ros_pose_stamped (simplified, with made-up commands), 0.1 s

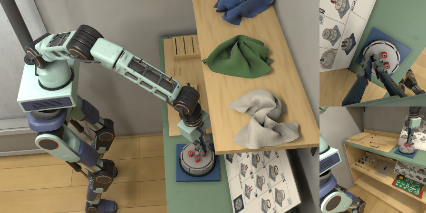R 580 -380 961, 17 0 -99, -77 -62 -13, 8. Base. Camera 476 -1106 2109, -2 63 -77, 99 -8 -9
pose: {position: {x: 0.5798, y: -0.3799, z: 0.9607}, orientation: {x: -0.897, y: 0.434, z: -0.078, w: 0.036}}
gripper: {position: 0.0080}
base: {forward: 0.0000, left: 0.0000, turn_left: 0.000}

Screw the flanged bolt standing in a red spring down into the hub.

pose: {position: {x: 0.5798, y: -0.3797, z: 0.9605}, orientation: {x: -0.889, y: 0.450, z: -0.080, w: 0.038}}
gripper: {position: 0.0000}
base: {forward: -0.0002, left: 0.0001, turn_left: 0.000}
